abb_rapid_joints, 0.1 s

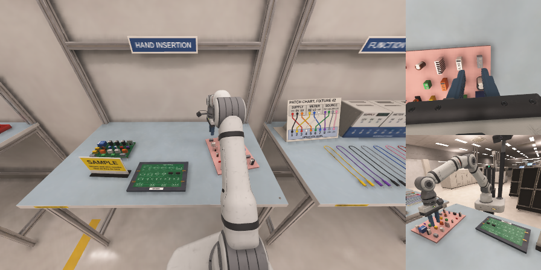R joints 14 44 70 0 66 80, 699 -156 107, -1 0 -100, 100 -7 -1, 28. Torso joints 474. Base. Head -17 38. Camera 7 124 658, 75 -24 -61, -30 -95 0
MoveAbsJ [13.7,43.9,69.9,0.0,66.4,80.4], vmax, fine, tool0;
g_MoveTo 28.5;
Set_torso [473.6];
Set_base [0.0,0.0,0.0];
Set_head [-17.4,37.8];

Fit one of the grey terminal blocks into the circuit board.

MoveAbsJ [14.0,47.4,68.5,0.0,63.9,81.4], vmax, fine, tool0;
Set_base [0.1,0.0,0.0];
